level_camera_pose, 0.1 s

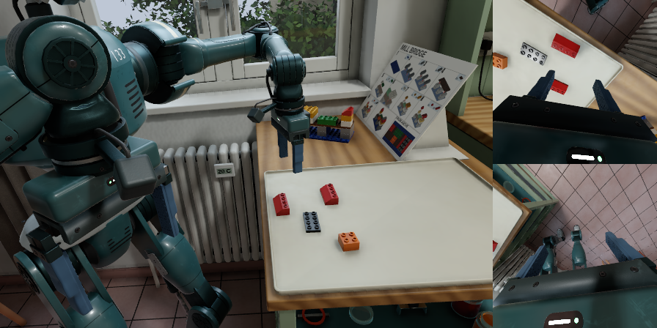R -148 239 253, 0 100 0, -53 0 -85, 110. L 73 352 664, 0 100 1, -28 -1 96, 73. Base. Camera 1315, -4 47 88, 100 9 0
R463560313500600500447500415110 L518588416500600501472499596073 B500500500

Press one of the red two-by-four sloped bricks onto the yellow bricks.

L513593408501600501491499600073
